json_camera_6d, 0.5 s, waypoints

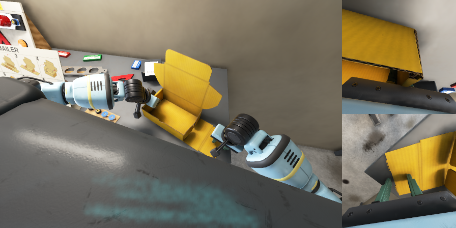R 209 128 601, 2 40 92, -81 -53 25, 42. L -79 -59 720, 29 13 95, -82 -48 32, 9. Base. Head 21 56. Camera 586, 0 -56 -83
{"right": {"position": [0.209, 0.128, 0.601], "rotation": [-0.584, 0.749, -0.313, -0.812, -0.529, 0.248], "gripper": 0.042}, "left": {"position": [-0.079, -0.059, 0.720], "rotation": [-0.493, 0.869, 0.035, -0.819, -0.478, 0.316], "gripper": 0.009}, "base": [0.000, 0.000, 0.000], "head": [0.361, 0.979]}

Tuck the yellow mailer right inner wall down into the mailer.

{"right": {"position": [0.198, 0.119, 0.604], "rotation": [-0.583, 0.749, -0.314, -0.812, -0.526, 0.254], "gripper": 0.041}, "left": {"position": [-0.080, -0.048, 0.732], "rotation": [-0.481, 0.874, 0.066, -0.822, -0.476, 0.313], "gripper": 0.008}, "base": [0.000, 0.000, 0.000], "head": [0.361, 0.979]}
